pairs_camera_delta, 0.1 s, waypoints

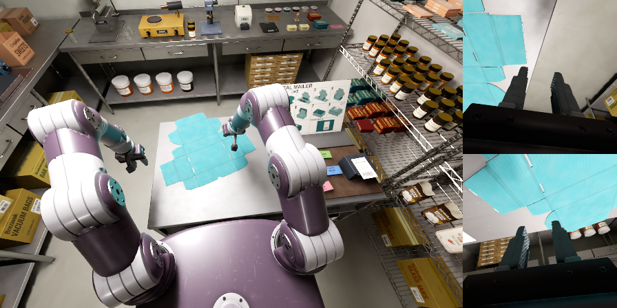R -5 -103 926, -16 8 98, -98 13 -17, 37. L -404 40 827, -4 44 90, -97 19 -13, 37. Base. Head -8 56. Camera 890, 0 -56 -83

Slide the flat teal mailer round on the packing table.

R: position x=+14 y=-18 z=+69 rotation rx=+8.1 ry=-0.6 rz=+0.7 grip=-24 | L: position x=+12 y=-14 z=+68 rotation rx=+1.3 ry=-0.8 rz=-0.3 grip=-22 | base forward=+0 left=+1 turn_left=+0.0 | head pan=+0.6 tilt=-0.4
